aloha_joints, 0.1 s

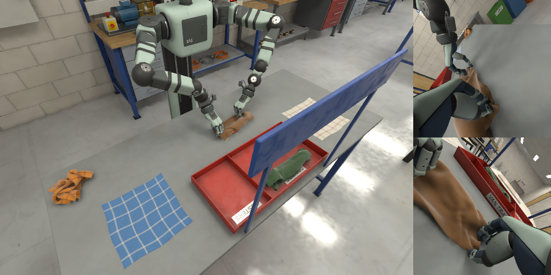R joints 76 36 71 108 40 49 -42, 471 -107 15, -1 2 -100, 99 12 0, 28, tips 13 19 104, 17 60 105, 3 60 105, -11 60 102. L joints 90 33 48 101 13 -2 -105, 431 71 13, 0 0 -100, -21 98 0, 0, tips 13 -31 105, 18 -42 105, 6 -41 106, -10 -38 102. Torso joints 835. Base. Camera 1089 -581 770, -58 39 -72, 56 83 -1
[1.567, 0.582, 0.843, 1.760, 0.222, -0.030, -1.837, 0.00, 0.013, -0.031, 0.105, 0.018, -0.042, 0.105, 0.006, -0.041, 0.106, -0.010, -0.038, 0.102, 1.326, 0.627, 1.231, 1.883, 0.701, 0.861, -0.736, 0.35, 0.013, 0.019, 0.104, 0.017, 0.060, 0.105, 0.003, 0.060, 0.105, -0.011, 0.060, 0.102, 0.835, 0.000, 0.000, 0.000]

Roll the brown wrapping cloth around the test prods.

[1.560, 0.581, 0.840, 1.754, 0.221, -0.031, -1.840, 0.00, 0.016, -0.064, 0.089, 0.016, -0.025, 0.097, 0.004, -0.031, 0.100, -0.010, -0.039, 0.102, 1.320, 0.624, 1.221, 1.873, 0.679, 0.861, -0.749, 0.35, 0.013, 0.019, 0.104, 0.017, 0.060, 0.105, 0.003, 0.060, 0.105, -0.011, 0.060, 0.102, 0.835, 0.000, 0.000, 0.000]
